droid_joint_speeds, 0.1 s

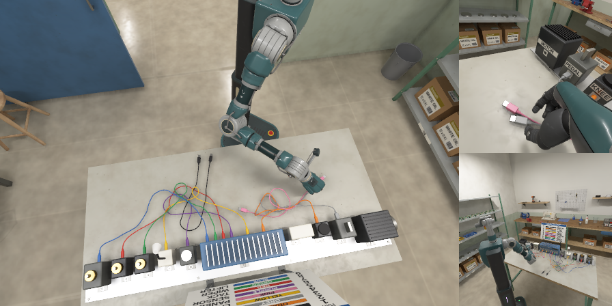R joints -9 34 13 98 51 -57 11, 467 -346 57, 6 38 -92, 97 -24 -4, 15, tips 15 26 124, 15 68 125, 6 43 74, -10 40 66, -21 39 60. Torso joints 806. Base. Camera 277 -820 1142, -19 34 -92, 86 51 1

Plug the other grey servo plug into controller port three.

[-0.02, -0.08, -0.02, -0.18, 0.13, 0.22, -0.29, 0.85, 0.000, 0.000, 0.000, 0.000, 0.000, 0.000, 0.000, 0.000, 0.000, 0.000, 0.000, 0.000, 0.000, 0.000, 0.000, 0.000, 0.000, 0.000, 0.00]
